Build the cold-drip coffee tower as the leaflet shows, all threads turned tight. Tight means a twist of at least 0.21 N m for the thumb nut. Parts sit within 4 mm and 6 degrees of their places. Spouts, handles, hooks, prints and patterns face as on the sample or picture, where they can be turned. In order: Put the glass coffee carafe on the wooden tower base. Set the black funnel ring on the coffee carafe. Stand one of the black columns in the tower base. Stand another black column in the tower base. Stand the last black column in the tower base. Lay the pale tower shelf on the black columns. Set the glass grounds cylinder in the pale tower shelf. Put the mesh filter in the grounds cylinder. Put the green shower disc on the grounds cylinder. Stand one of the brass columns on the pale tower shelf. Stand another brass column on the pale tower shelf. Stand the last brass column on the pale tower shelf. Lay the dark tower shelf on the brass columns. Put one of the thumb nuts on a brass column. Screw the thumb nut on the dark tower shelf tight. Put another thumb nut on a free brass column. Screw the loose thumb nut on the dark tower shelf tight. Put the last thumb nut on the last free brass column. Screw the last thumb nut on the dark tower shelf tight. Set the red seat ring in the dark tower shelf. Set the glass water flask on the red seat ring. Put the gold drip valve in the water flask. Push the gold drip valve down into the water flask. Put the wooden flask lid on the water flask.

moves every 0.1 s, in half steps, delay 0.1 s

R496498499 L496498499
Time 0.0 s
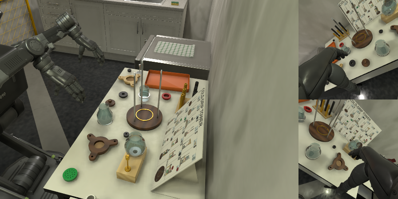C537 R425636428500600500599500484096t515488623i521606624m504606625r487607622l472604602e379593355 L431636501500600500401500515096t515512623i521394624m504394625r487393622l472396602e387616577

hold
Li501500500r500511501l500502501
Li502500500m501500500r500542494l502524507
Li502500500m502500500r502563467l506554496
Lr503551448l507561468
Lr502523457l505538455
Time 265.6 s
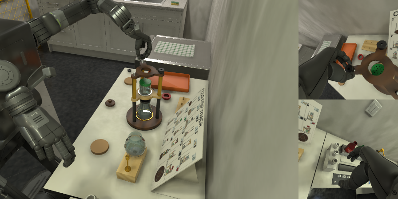C537 R448615339500600500584500445070t516505624i521590625m504589625r490540566l479539560e380593294 L499615484497600498418497442021t515470626i522434624m504434623r490460566l478461559e437570538

L502498501493500506500
hold
hold
L498502499
L498506499
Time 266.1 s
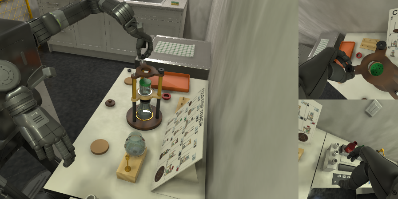C537 R448615339500600500584500445070t516505624i521590625m504589625r490540566l479539560e380593294 L499615484495600495419493442021t515470626i522434624m504434623r490460566l478461559e437570538

L498508499
L497508501
L497508501
L497508501e498494499
L498510499e501496496
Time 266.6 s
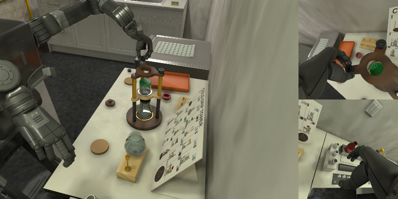C537 R448615339500600500584500445070t516505624i521590625m504589625r490540566l479539560e380593294 L499618484495600495419493442021t515470626i522434624m504434623r490460566l478461559e437570538

L498506499
L498504499500500500500
hold
L498496499
hold
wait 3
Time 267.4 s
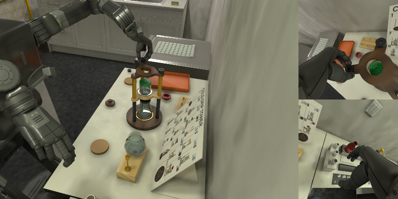C537 R448615339500600500584500445070t516505624i521590625m504589625r490540566l479539560e380593294 L499619484494600496419493442021t515470626i522434624m504433623r490460566l478461559e437571538

hold
L496498499505500493500
L494496498509504488500
L494496498508524490500
L496498499503548497500
L496498500500568500500
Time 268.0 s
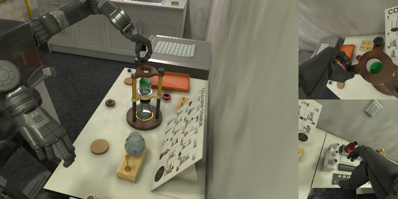C537 R448615338500600500584500445070t516505624i521590625m504589625r490540566l479539560e380593294 L499619484500600500410500457021t515469626i522434624m503433623r490460566l478461559e435572541

L495498502498582499500
L495498502498588499500
L495498502501590498500e452524538
L497498503501590498500
L497498503498590499500
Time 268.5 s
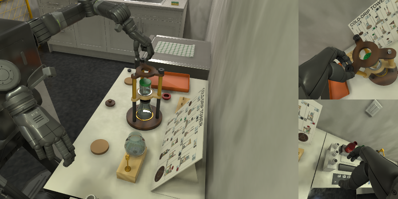C537 R448615339500600500584500445070t516505624i521590625m504589625r490540566l479539560e380593294 L498619484500600501405500532021t516469626i522434624m503433623r490460566l478461559e423579551

L499498504497590501500
L499498504500590500500
L499498504500590500500
L499498502500590500500e534492476
L499498502500590500500
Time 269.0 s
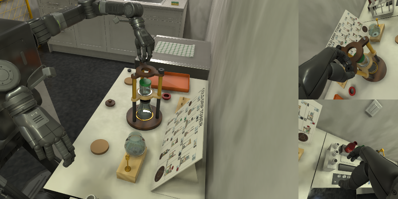C537 R447615339500600500584500445070t516505624i521590625m504589625r490540566l479539560e380593294 L498619485500600500458500591021t516469626i522434624m503433623r490460566l478461559e426581549

L501498503500590500500
L501498503500590500500
L501498503500590500500
L501498503500590500500e563488434
L500498500500590500500
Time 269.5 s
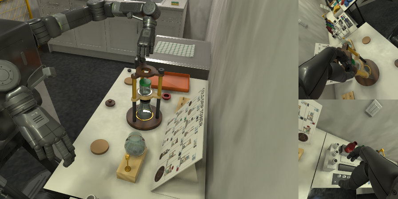C537 R448615339500600500584500445070t516505624i521590625m504589625r490540566l479539560e380593294 L499619486500600499537501593021t516469626i522434624m503433623r490460566l478461559e442579536

L500498500502588501500
L500500500502588501500
L500500500502578501500e540482432
L501500498503566499500e524456441
L498498499503560499500e516434440
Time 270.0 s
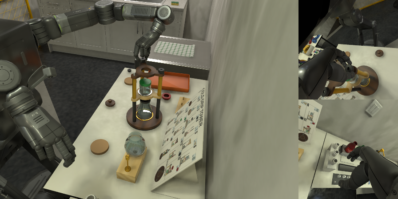C537 R448615339500600500584500445070t516505624i521590625m504589625r490540566l479539560e380593294 L500619485500600499589501546021t517469626i522434624m503433623r490460566l478461559e453575519

L500498500503560499500e512430434
L500498500502556501500e509442435
L499498502500538500500
L499498502
hold
